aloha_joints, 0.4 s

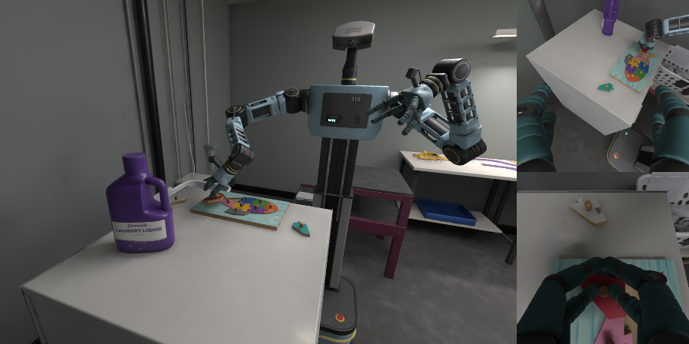R joints 53 65 -75 96 -141 96 36, 447 -485 64, -1 -64 -76, -100 1 0, 0, tips 19 -6 130, 19 7 131, -19 13 131, -19 -12 132. L joints 45 39 -12 126 -94 94 -86, 443 114 382, 34 -69 -64, -85 -52 10, 112, tips 19 66 131, 19 -66 131, -19 -66 131, -19 66 131. Torso joints 915. Base. Camera 1255 -29 464, -90 -28 -33, -31 95 2
[0.786, 0.686, -0.202, 2.196, -1.649, 1.635, -1.501, 1.00, 0.019, 0.066, 0.131, 0.019, -0.066, 0.131, -0.019, -0.066, 0.131, -0.019, 0.066, 0.131, 0.919, 1.131, -1.313, 1.678, -2.461, 1.672, 0.630, 0.00, 0.019, -0.006, 0.130, 0.019, 0.007, 0.131, -0.019, 0.013, 0.131, -0.019, -0.012, 0.132, 0.915, 0.000, 0.000, 0.000]

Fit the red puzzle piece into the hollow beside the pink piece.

[0.786, 0.686, -0.202, 2.196, -1.649, 1.635, -1.501, 1.00, 0.019, 0.066, 0.131, 0.019, -0.066, 0.131, -0.019, -0.066, 0.131, -0.019, 0.066, 0.131, 0.914, 1.126, -1.316, 1.667, -2.465, 1.662, 0.631, 0.00, 0.019, -0.004, 0.129, 0.019, 0.003, 0.129, -0.019, 0.007, 0.129, -0.019, -0.005, 0.129, 0.915, 0.000, 0.000, 0.000]
